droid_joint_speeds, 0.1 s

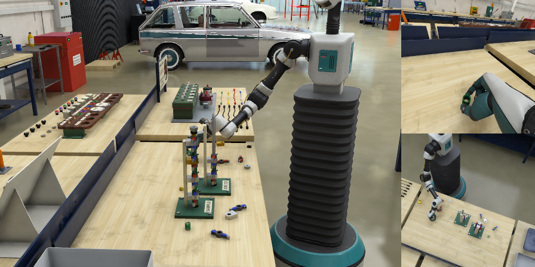R joints 3 32 67 -15 -59 128, 399 -619 794, 47 -17 -87, -33 -95 0, 8, tips 15 30 124, 15 61 126, 7 44 68, -10 41 60, -22 40 55. Torso joints 411. Base. Camera 2194 287 1587, -86 -40 -32, -42 91 -1

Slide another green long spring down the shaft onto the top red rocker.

[0.08, -0.02, 0.69, 0.05, -0.72, -0.22, 1.00, 0.000, 0.000, 0.000, 0.000, 0.000, 0.000, 0.000, 0.000, 0.000, 0.000, 0.000, 0.000, 0.000, 0.000, 0.000, 0.000, 0.000, 0.000, 0.00]
